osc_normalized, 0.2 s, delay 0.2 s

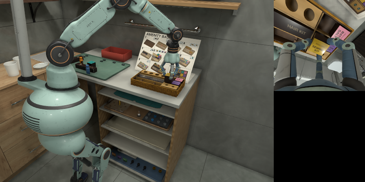R 398 -420 920, 1 0 -100, -4 -100 0, 48, tips 0 -31 146, 28 16 146, -28 16 146. Base. Camera -613 -718 1390, 77 40 -50, 47 -88 2

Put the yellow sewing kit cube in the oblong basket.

[0.000, 0.000, -0.010, 0.000, 0.000, 0.000, 0.54, 0.000, 0.000, 0.000, 0.000, 0.000, 0.000, 0.000, 0.000, 0.000, 0.000, 0.000, 0.000]
